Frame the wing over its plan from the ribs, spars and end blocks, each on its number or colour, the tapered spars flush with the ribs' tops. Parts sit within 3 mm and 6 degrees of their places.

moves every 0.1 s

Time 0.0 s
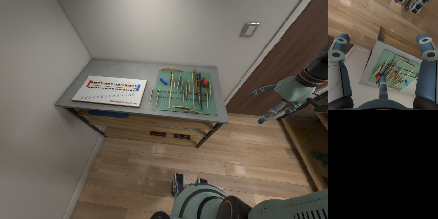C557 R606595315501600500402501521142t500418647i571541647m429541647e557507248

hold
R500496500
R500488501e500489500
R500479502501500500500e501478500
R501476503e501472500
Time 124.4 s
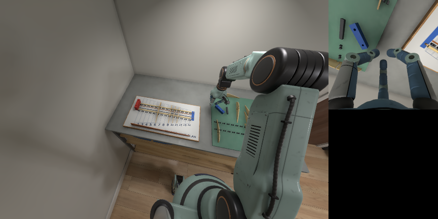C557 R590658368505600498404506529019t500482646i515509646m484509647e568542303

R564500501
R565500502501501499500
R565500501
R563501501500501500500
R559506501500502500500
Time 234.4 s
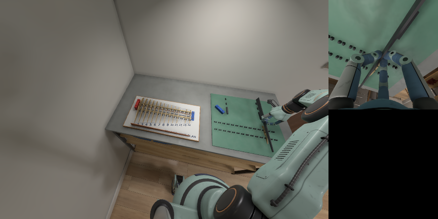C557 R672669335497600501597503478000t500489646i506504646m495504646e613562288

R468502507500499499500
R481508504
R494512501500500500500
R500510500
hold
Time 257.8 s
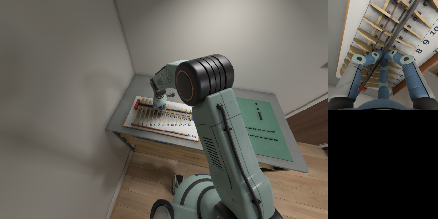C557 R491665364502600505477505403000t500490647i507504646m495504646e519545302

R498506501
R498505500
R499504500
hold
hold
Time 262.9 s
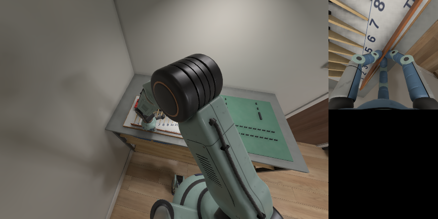C557 R475674328501600506479506402005t500488648i508506647m491506647e506538289

Rm506496499
Rt500509496i493495496m506496496
Rt500515494i485491492m511493492
Rt500519491i480488487m515489488
Rm516489487
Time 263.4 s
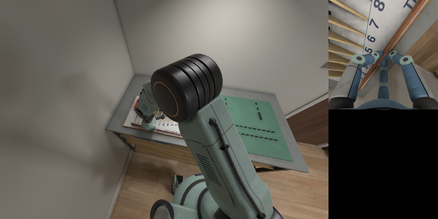C557 R475674328501600506479506402000t500491647i505505646m494505646e506538289

Ri484487488
Rt500516491i483488487m516488487
Rm516488488
hold
R500499500
R500494500
R500487500
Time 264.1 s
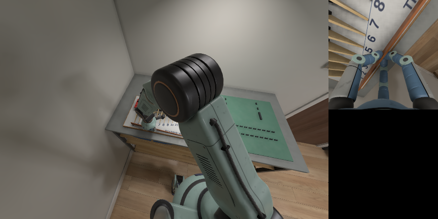C557 R475673328501600506479506402000t500491647i505505646m494505646e507538289

R500480500
R500476500
R500479499
R500486500
R499492501m515487488
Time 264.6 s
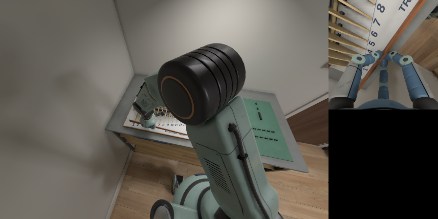C557 R475662328501600506479506402000t500491647i505505646m494505646e510531285

R500496500
R500499500
hold
hold
hold
R502493506
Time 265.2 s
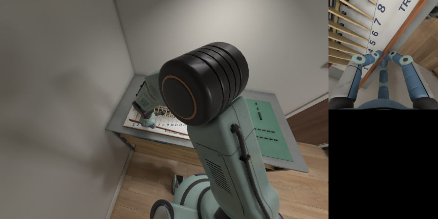C557 R475661328501600506479506402000t500491647i505505646m494505646e510531284

R504487515
R507489531499499500500
R511495547499498499500
R513500557499498499500
R514501561499498500500
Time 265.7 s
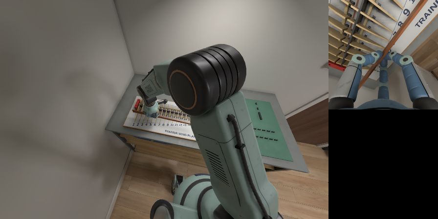C557 R479657347502600504481504402000t500491647i505505646m494505646e514536292

R514501558
R513503551500499500500
R509507535500499499500
R504510519t501516491m514486488
R501507508
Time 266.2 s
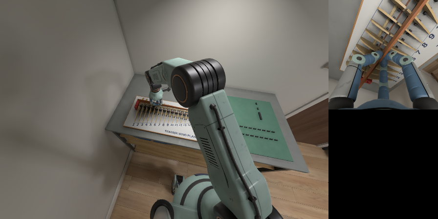C557 R485660370502600502483503402000t500490647i505505646m494504646e516549304

R501504503
hold
hold
hold
R500501499501499500500
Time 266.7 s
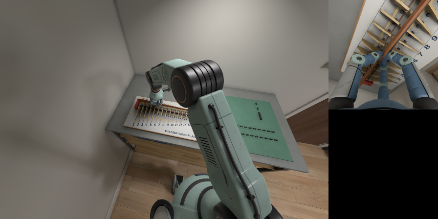C557 R486661371502600503483503402000t500490647i505505646m494504646e516550304

R500501499501498501500
R500501499501498501500
R501500500
hold
R500500500t501516491i483487487m514486489
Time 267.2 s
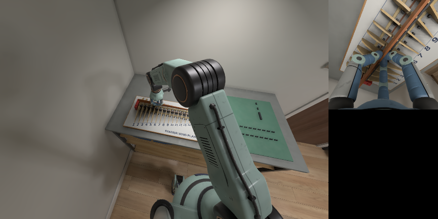C557 R486661371501600504485504401000t500490647i505505646m494504646e517549304

hold
hold
R500502500
R499503500
R499504500
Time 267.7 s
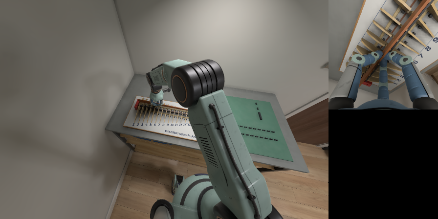C557 R486662371501600504485504401000t500490647i505505646m494504646e516550304

R500505500
R500505500
R500506500
R499507500
R498507500t501516491i484486487m513487489
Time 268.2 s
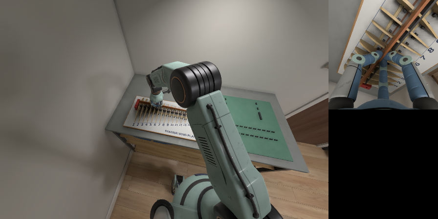C557 R485666371501600504485504401000t500490647i505505646m494504646e516551305

R498506500
R499504500
hold
hold
hold
Rt500509496i491493494m507493495
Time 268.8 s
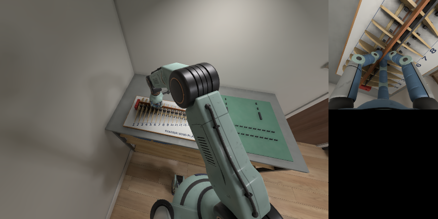C557 R485667371501600504485504401000t500490647i505505646m493504646e515553306

Rt500501500i499500500m501500500
Rt500498500i502501500m498501500
Rt500496500i504502500m497502500
Rt500496499m496501499
hold
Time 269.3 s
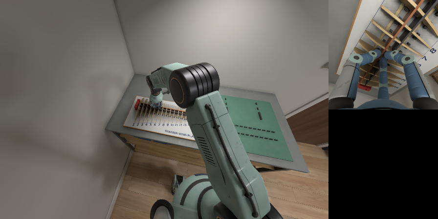C557 R485667371501600504485504401009t500485647i508507646m490506646e515553306

Rt500500499i503501500m497501500
Ri503500500
hold
Ri502500500
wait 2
R503491500
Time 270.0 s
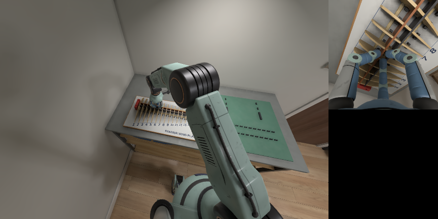C557 R485667371501600504485504401012t500485646i512507646m488507646e515553306

R509482500500502500500t500494500i506503500m494504500
R528483501500506500500t500482500i516509500m484510500
R548490501500509500500t500474500i526514500m475515500
R559496501500512500500t500470501i532518501m469518501
R563499501500513500500t500470500i528516500m473516500
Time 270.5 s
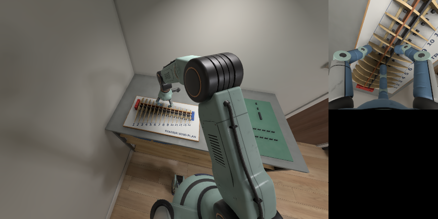C557 R503661371502600505472505404066t500459647i535520647m465521647e526544304

R565500501500513499500
R565500501500513499500
R566500501501513499500
R565500501501513499500
R565500501500513500500m499500500
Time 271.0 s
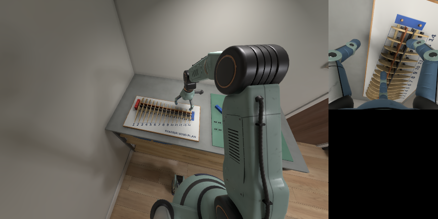C557 R539660371503600505450506414106t500439647i553530646m448531647e544539304

R565501501500513500500
R565500502500513499500
R565500501500513499500
R564500501501513499500
R565500501501513499500
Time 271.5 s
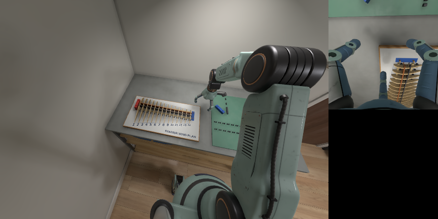C557 R575661371504600505430506429106t500439647i553531646m447531647e561541304

R565500501500513499500
R564501502500512499500
R558507501500511499500
R551513501501510499500
R532518501501507499500
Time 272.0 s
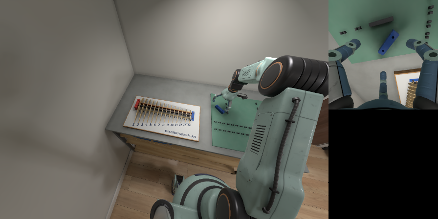C557 R608664371505600504416507446106t500439647i553531646m447531647e578549305

R515520501
R504513500500501499500
hold
R499500500
hold
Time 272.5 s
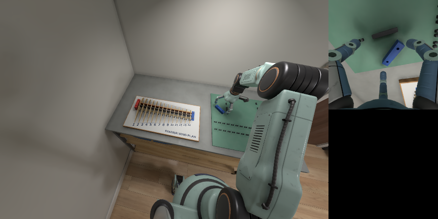C557 R612669371506600504414507449106t500439647i553531646m447531647e580553306

R500502500
R500508500
R499514500500500499500
R499517501
R500515500
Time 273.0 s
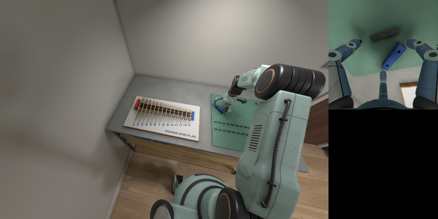C557 R612674371507600504414508449106t500439647i553531646m447531647e581556308

R501509500
hold
hold
Rt500505500i495497500m505497500
Rm509495500
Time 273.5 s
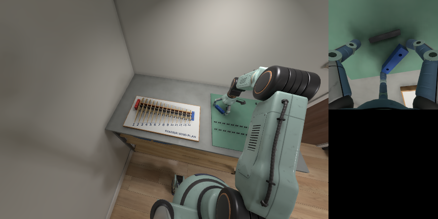C557 R612676371507600504414508449101t500441647i551529646m449529647e581557308

Ri495497500m504498500
Rt500502500i495497500m504498500
Ri495498500m503498500
Rt500502500i499500500
Rt500503500m500501500
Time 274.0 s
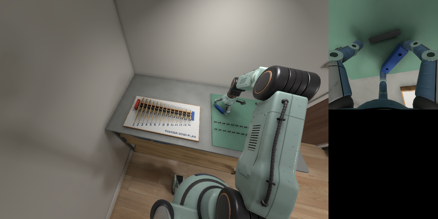C557 R612676371507600504414508449092t500445647i547527646m453526647e581557308

Rt500504500m500501500
Rt500499500i498499500m501500500
Rt500502500i493496500m507496500
Rt500503500i491495500m509495500
Rt500505500i491495500m509495500
hold
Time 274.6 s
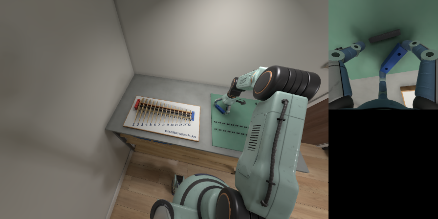C557 R612676371507600504414508449086t500450647i546524646m454524647e581557308

Rt500499500i498502500m502502500
hold
Ri497503500m503503499
hold
Ri496501500
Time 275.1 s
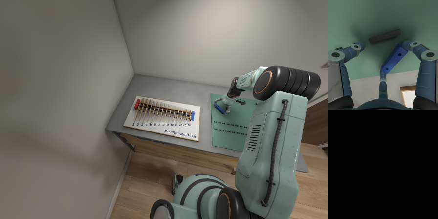C557 R612676371507600504414508449089t500449647i547526647m454526646e581557308

Ri495500500m504500500
R500498500m505500500
R500489500i495499500
R498479500i494499500m506499500
R492468498500503500500
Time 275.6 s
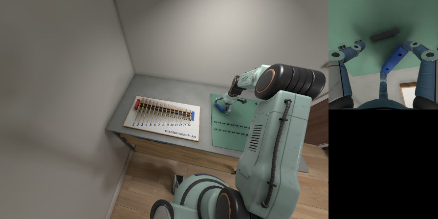C557 R612672371507600504414508449089t500449647i546527647m454527646e580554307

R483465494500507500500i494498500m507498500
R465472487500514500500i493498500
R448485481499521501500m507498500
R440493479499524501500m507498500
R439498478500525501500i492498500m508498500
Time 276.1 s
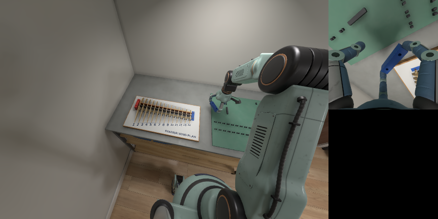C557 R591660364508600502403508476089t500449647i546526647m454526646e568539301

R439501478500525501500
R440501479499524501500
R446504481499522501500i491498500m509498501
R457507484500518500500
R475513491500511500500m510498500
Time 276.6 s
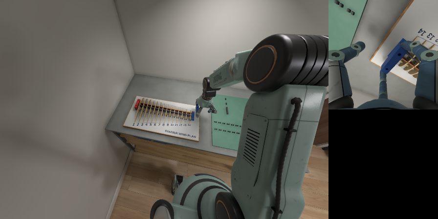C557 R561661353508600500402508518088t500449647i546526647m454526647e553532298

R491517497i491498499
R499513500i490497499
R501506501m510498499
hold
Ri489498500m511497499
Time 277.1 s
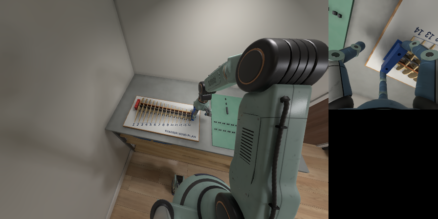C557 R558667353508600499403508522088t500449647i546525647m454526647e552535300

R500500500i489499499
Rm511498498
R500501500i488499499
R500505500499500501500m512498498
R500510500499501502500
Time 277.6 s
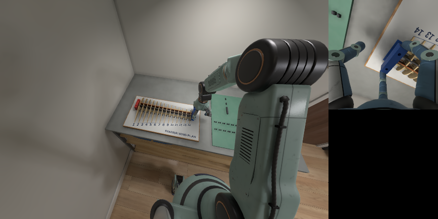C557 R558668353507600499403507521087t500449647i546525647m455525646e552536301

R501510500i487499499
R501506500m512499499
R499503500
R497502500
Ri486499499m513499500
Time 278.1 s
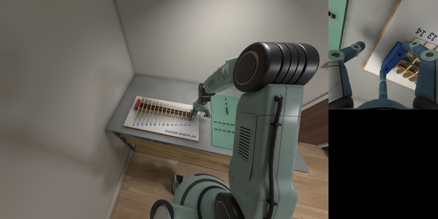C557 R558671353506600498403506522087t500449647i546526647m455525646e552538303

hold
R500502500m514499500
R500504500
R500505501i486498499m515498499
R500505501
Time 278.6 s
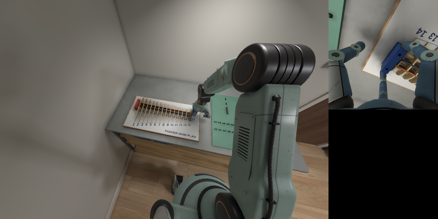C557 R558672353506600498403506522088t500449647i545526647m454526647e552539303

R500505500
R500504500i485498499
Rm516497499
R500501500
Ri485497499
Ri484497498m516497498
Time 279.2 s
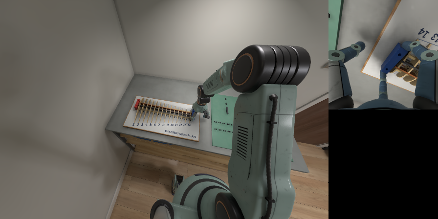C557 R558674353506600498403506522088t500449647i545526647m455526647e552540304

Rt500493500i490501500m510501500
Rt500491500i493503500m507503500
Ri494503500m506504500
Ri495504500m505503500
Ri497504500m504503500
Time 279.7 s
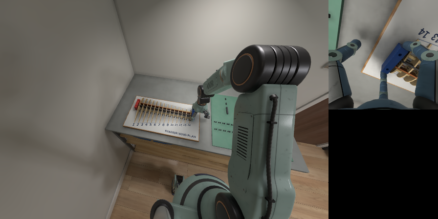C557 R558674353506600498403506522096t500440647i546528647m454528647e552540304

Ri498504500m503503500
Ri499503500m502503500
Ri499502500m501503500
Ri500501500m500502500
Ri501501500m499502500
Ri502501500m498501499
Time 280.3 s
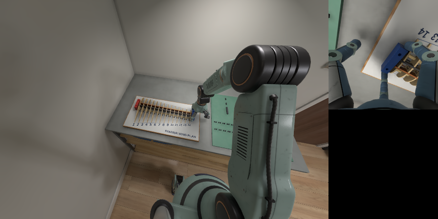C557 R558674353506600498403506522100t500440647i548531647m452532647e552540304

Ri502500500m498500499
Ri503499500m497499500
Ri503499500m497499500
Rm497499500
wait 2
R500490500
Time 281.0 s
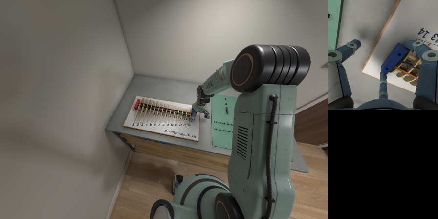C557 R558674353506600498403506522103t500440647i551530647m448530646e552540304

R500480500
R500472499
R499467499
R498460494
R497456487
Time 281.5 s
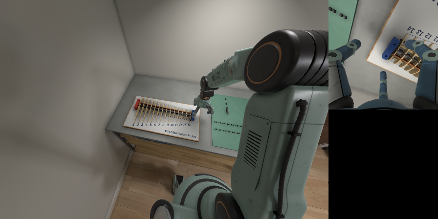C557 R557655351506600499403506522103t500440647i551530647m448530646e552530295

R495466474
R492483464
R493494467
R495498477
R498500488
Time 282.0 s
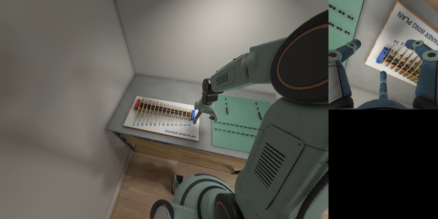C557 R554648336506600499403506522103t500440647i551530647m448530646e550519282

hold
R500500500
hold
hold
hold
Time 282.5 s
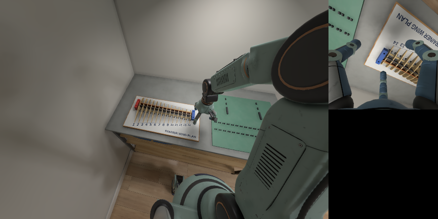C557 R554648336506600498403506522103t500440647i551530647m448530646e550519281

hold
hold
hold
hold
hold
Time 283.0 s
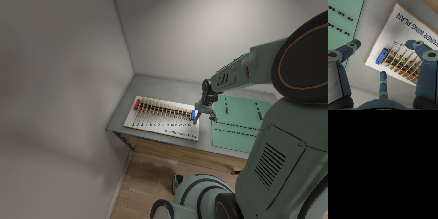C557 R554648336506600498403506522103t500440647i551530647m448530646e550519281

done
